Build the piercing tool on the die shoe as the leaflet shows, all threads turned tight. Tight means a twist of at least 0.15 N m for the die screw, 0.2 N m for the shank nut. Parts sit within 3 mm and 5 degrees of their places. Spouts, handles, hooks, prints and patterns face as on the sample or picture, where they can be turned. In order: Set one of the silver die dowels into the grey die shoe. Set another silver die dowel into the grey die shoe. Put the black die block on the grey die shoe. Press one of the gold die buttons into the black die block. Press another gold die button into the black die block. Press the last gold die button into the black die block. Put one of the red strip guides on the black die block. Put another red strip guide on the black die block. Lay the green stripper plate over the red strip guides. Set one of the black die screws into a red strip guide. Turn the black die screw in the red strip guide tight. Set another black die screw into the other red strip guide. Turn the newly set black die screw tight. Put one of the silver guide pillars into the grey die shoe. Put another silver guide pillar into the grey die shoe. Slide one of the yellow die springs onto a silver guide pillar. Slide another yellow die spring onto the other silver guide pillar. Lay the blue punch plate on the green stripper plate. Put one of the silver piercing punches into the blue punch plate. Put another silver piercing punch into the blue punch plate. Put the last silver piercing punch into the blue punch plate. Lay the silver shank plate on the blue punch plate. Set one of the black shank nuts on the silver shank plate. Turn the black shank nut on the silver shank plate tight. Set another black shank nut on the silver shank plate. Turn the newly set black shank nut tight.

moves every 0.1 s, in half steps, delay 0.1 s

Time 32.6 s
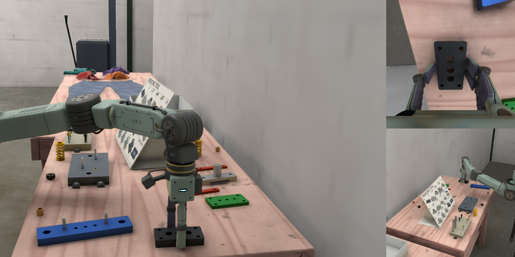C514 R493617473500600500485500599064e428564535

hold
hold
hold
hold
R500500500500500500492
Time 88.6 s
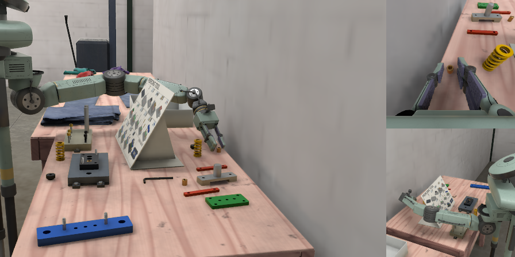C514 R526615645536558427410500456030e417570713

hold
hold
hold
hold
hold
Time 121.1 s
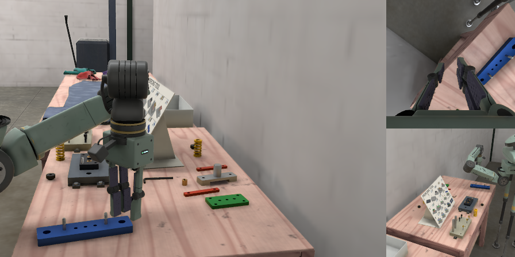C514 R469587440500600500421500562028e452552525

hold
hold
hold
hold
R503492510
R504484522
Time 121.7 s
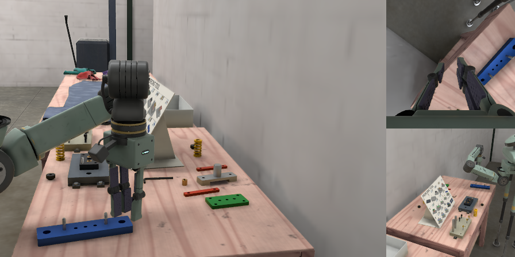C514 R469587439500600500421500562028e453552524

R509484543
R515490562e459494547
R518496584e441490561
R521502598e440506568
R522508604e436510565
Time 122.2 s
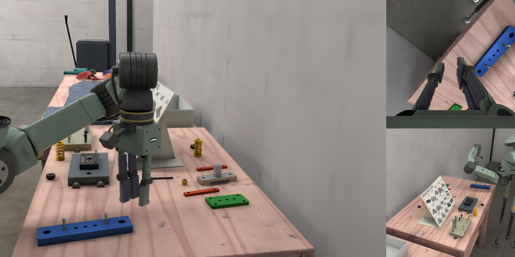C514 R472584452500600500421500562028e445551534

R524512608e429504562
R524514608e429504555
R523518605e428498547
R525522606e433506543
R524524608e441516539
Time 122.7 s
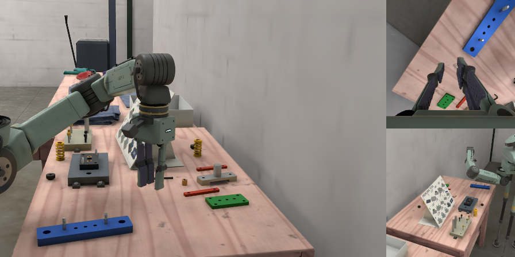C514 R478587476500600499421500562028e427553549

R522526604e441506531
R522530607e441504527
R523528605e457516523
R523530605501502498500e463524521
R525530606e461502514
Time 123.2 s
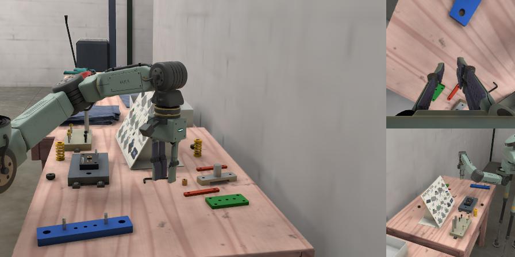C514 R484595507500600499421500562028e413556557

R523528605e467496508
R523524605e477504508
R523526605
R523522605
R522520599
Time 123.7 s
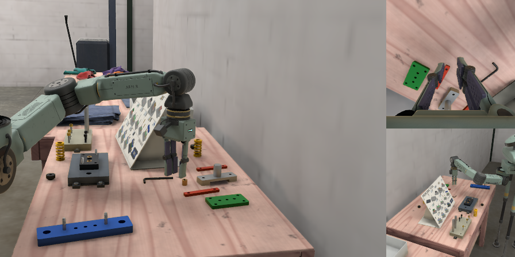C514 R490602535500600499422500562028e406559561

R521516588
R518516572e507508500
R514520546e504508501
R507524527e503510502
R505524511e500510503
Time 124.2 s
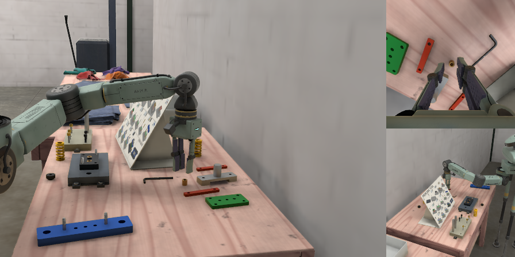C514 R495607555500600499422500562028e407563561

R500518503
R501510498
R500506500
hold
R500502500
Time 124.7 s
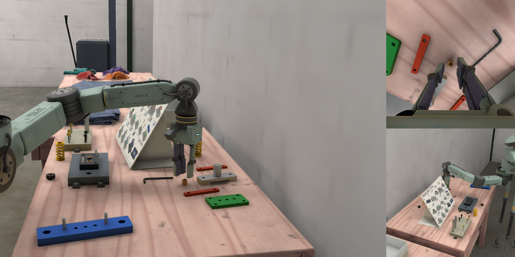C514 R496611557500600500422500562028e406565562

hold
hold
R501504498
R501508498
R501516498
R500520500
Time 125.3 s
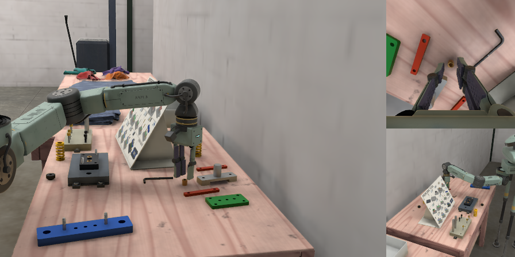C514 R496612557500600500422500562028e406565562

R500520500
R500512500
hold
hold
R500500500500500500482
hold
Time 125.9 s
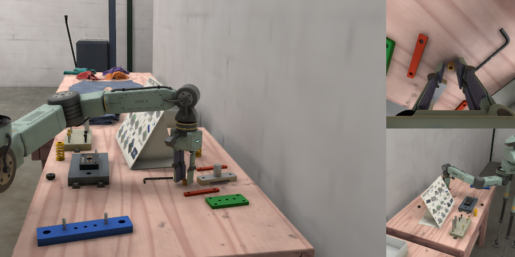C514 R496615557500600500422500562028e406568562

hold
hold
hold
hold
R500500500500500500496
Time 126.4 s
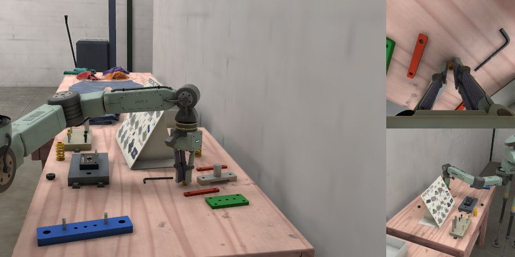C514 R496616557500600500422500562014e406568562

R500500500500500500505
hold
R500490500
R497480500
R488472504
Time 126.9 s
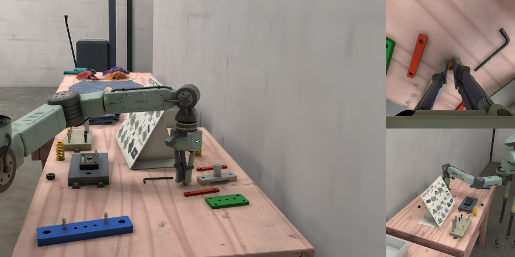C514 R496615557500600500422500562013e406567562

R473474507
R449474513e451484507
R427474519e430482509
R408472525
R397468527
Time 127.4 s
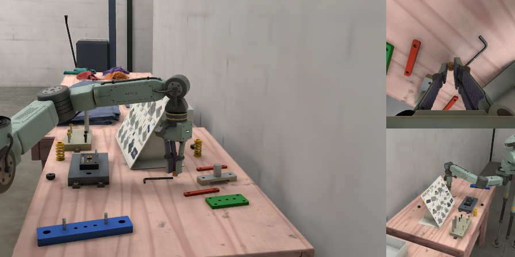C514 R486608559501600500422500562013e397564564

R396468529e399476497
R392468531e394460486
R390468530e396464480
R390470530e403486480
R393476529e407498478
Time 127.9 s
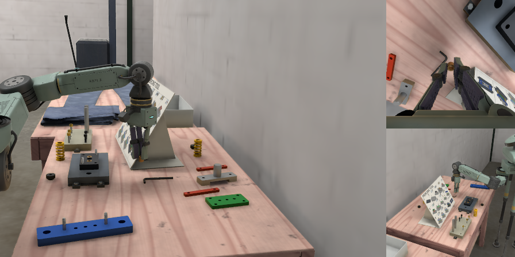C514 R459600567501600500422500562013e370558562

R393482529e408500474
R390490530e406482460
R393496529e409484455
R407500524e426498462
R424504520e441512473
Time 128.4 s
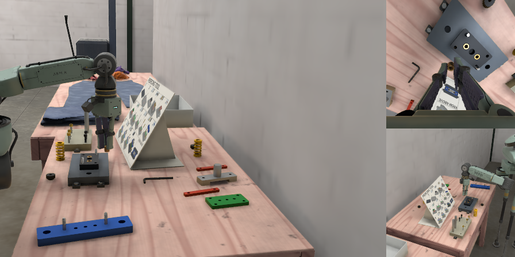C514 R431596574501600500422500562013e345556554

R450514516e461514482
R469522510
R488524504
R496518502
R500510500
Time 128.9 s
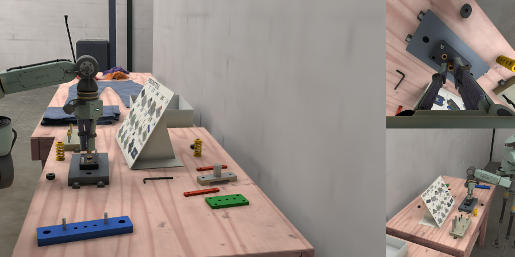C514 R419600578500600500422500562013e335559549

R500506500
hold
hold
hold
R503502500
R503506500
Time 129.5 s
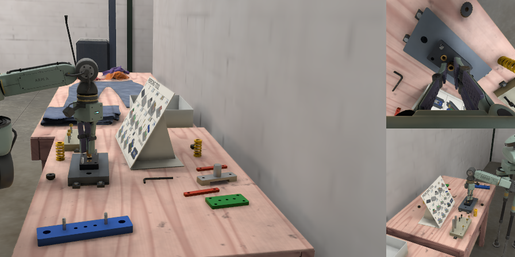C514 R419601578500600500422500562013e335560550

R502508501
R500510500
R500510500
R500510500
R500510500
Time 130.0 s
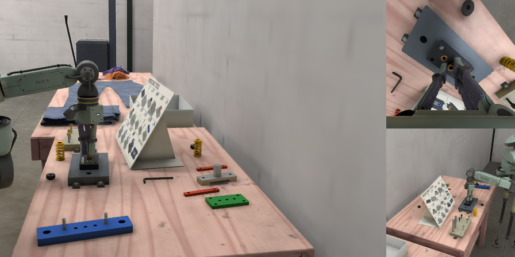C514 R419603578500600500422500562013e335561550

R500510500
R500510500
R500514500
R500514500
R502500501
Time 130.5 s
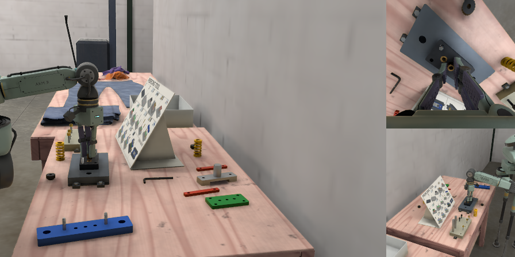C514 R419605578500600500422500562013e335562550

hold
hold
hold
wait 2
R500498500500500500510
R500498500500500500508
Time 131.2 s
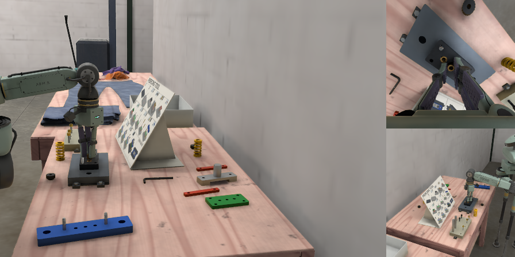C514 R419605578500600500422500563013e335562550

hold
R499500502
hold
R500496500
R500492500
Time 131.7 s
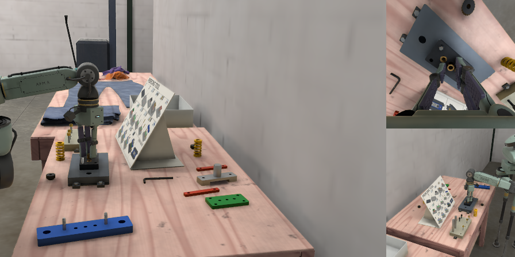C514 R419605578500600500422500563022e335562550

R500488500
R498486499
R498490499
hold
R500500500
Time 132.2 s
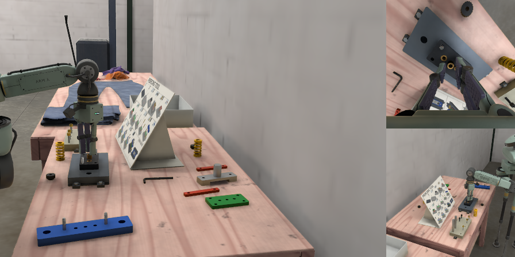C514 R419602578500600500422500563022e335561550

R500500500500500500478
hold
hold
hold
hold
hold
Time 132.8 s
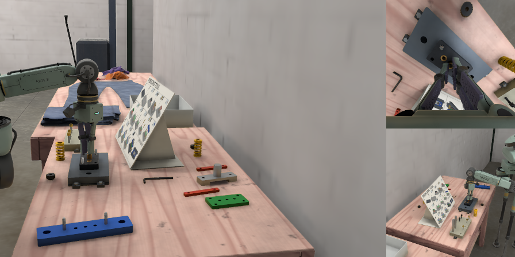C514 R419602578500600500422500562003e335561550

R500502500
R500508500
R500514500
R500516500
R500518500
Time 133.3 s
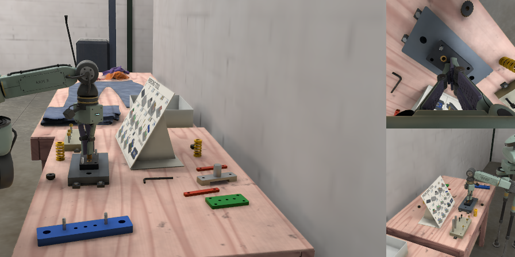C514 R419603578500600500422500563000e335562550

R500524500
R499530502
R499534502
R500538500
R500542500
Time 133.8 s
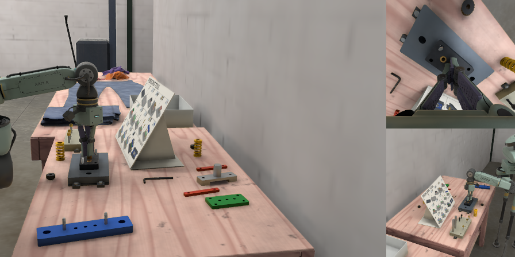C514 R419604578501600501422500563000e335563550

R500544500e496510499
R500542500e496510499
R500540500
R500540500
hold
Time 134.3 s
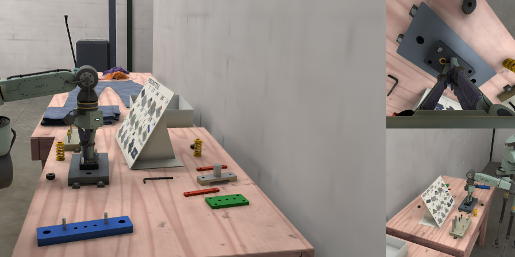C514 R419607578500600501422500562000e335563550

hold
R499530502
R500516500498500499523
R500494500
R506470499
R521454495502504501500
R543450489502506501500
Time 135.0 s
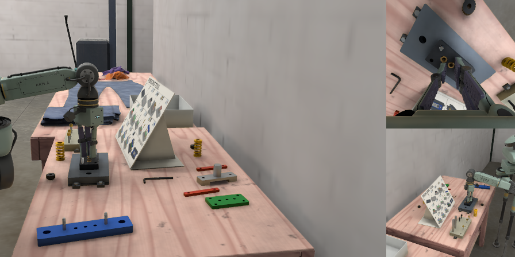C514 R420603578501600500422501563022e335563550

R568460484502510501500e560464523
R588464484502512501500e576464527
R602462484502516501500e594464530
R609462489500518500500e602472529
R609468494501518498500e604476523
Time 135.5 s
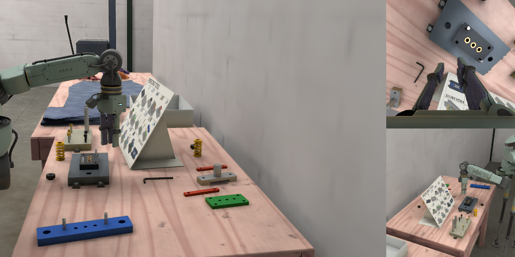C514 R440592574499600501429499571029e352554556

R612474498503518500500
R610484504503518500500
R610494512503518500500
R607512519503518500500e607504505
R609526523503520500500e608510501
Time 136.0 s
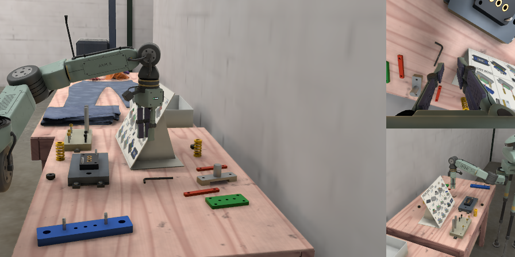C514 R468588575499600502442498581029e380551561

R604540530503518500500e603520497
R600550535503518500500e601530493
R597556540503516500500e604534488
R595558543503516500500e603534480
R585556543503514500500
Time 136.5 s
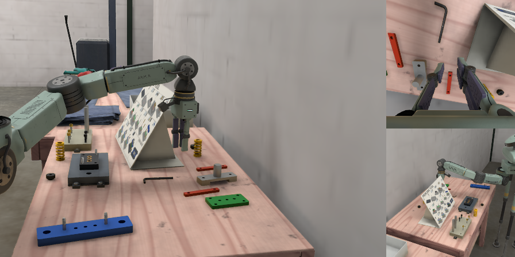C514 R495599583498600503455497589029e408556559

R570550540503512500500
R550548530503508500500
R529544521
R512534514504502498500
R504522505
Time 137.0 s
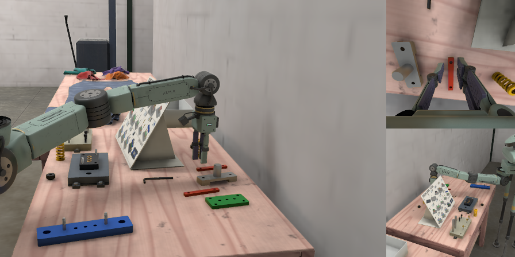C514 R509611590498600504462496593029e428564552

R499512502
R499506502
R499504502
hold
hold
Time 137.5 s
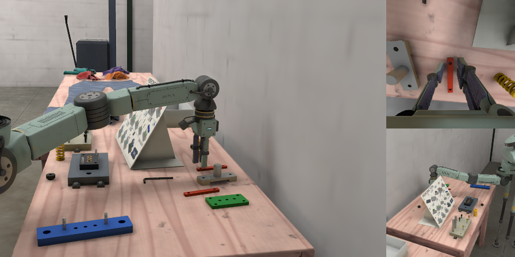C514 R509613590498600505463495593029e428566553

hold
R500508500
R500516500
R500522500
R500520500
R500512500
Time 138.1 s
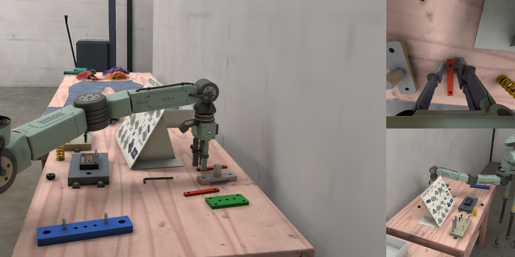C514 R509616590498600505463495593029e427567554

R500504500
hold
R500500500500500500471
hold
hold
hold
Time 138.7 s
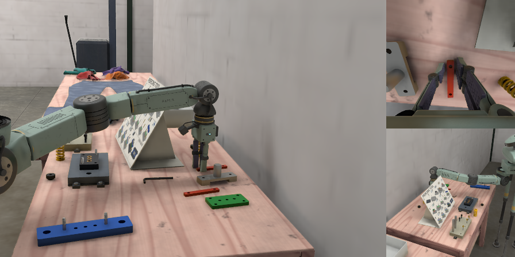C514 R509617590498600505463495593022e427568554

hold
hold
hold
hold
hold
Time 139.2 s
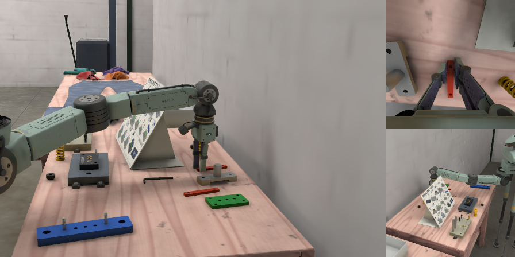C514 R509617590498600505463495593016e427568554

hold
R500494500
R500484500
R496476495500504500500e498480499
R489476487500510500500
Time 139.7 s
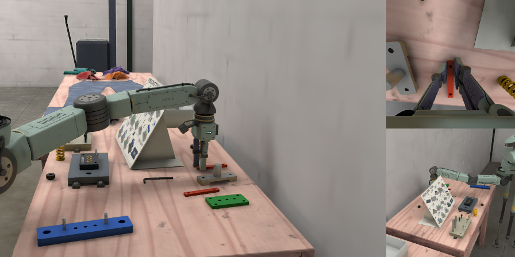C514 R509615590498600505463495593015e427568554

R478480479499518502500
R465482470497528500500
R452482461497536500500
R438482453497538500500e420486529
R430480453498540503500e415484523
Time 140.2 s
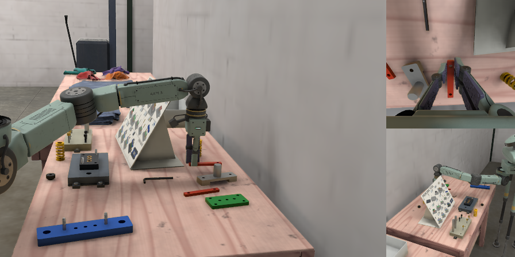C514 R501610583499600505485495599015e417564558

R426478455498540503500e420486519
R426474459496540502500e421488515
R427472465496538502500e426490511
R428472473496538502500e431492507
R427472478496538502500e430494505
